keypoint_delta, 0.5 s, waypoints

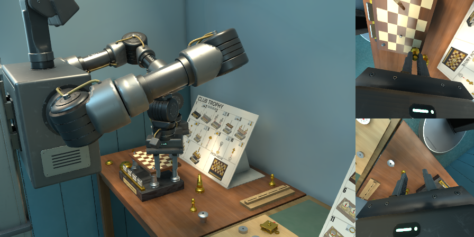R -57 502 1043, 0 100 1, -100 0 6, 40. L -37 531 1259, 0 100 0, 87 0 49, 13. Base. Camera 674, -1 30 95, 100 4 0

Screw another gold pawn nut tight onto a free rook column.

R500500500 L500501501489500474513500529 B500500500
